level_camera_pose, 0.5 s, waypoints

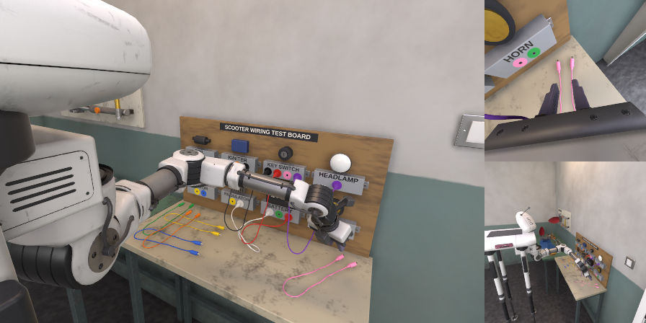R 299 453 640, 45 82 36, 62 1 -79, 26. Base. Camera 563, 1 30 95, 100 -3 0
R575613410545582536562501421026 B500500500

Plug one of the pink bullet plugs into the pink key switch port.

R584629424548582533556500417026
